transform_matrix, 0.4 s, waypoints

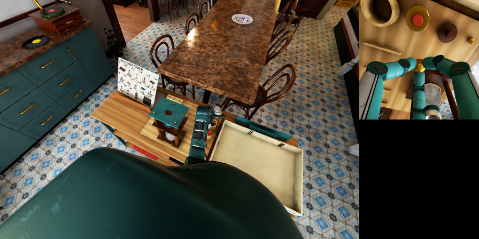R 514 177 177, 1 1 -100, -100 -2 -1, 12, tips 0 -14 151, 13 7 151, -12 7 151. Base. Head 38 59. Camera 84 42 934, 41 32 -85, 62 -79 0
matrix: 0.017 -1.000 0.011 0.514 -1.000 -0.017 0.009 0.177 -0.009 -0.011 -1.000 0.177; gripper: 0.012; thumb: 0.000 -0.014 0.151; index: 0.013 0.007 0.151; middle: -0.012 0.007 0.151
base: 0.000 0.000 0.000
head: 0.665 1.024

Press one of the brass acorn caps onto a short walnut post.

matrix: 0.055 -0.998 0.010 0.459 -0.998 -0.055 0.019 0.210 -0.019 -0.011 -1.000 0.333; gripper: 0.016; thumb: 0.000 0.011 0.136; index: -0.017 -0.010 0.128; middle: 0.017 -0.010 0.128
base: 0.000 0.000 -0.001
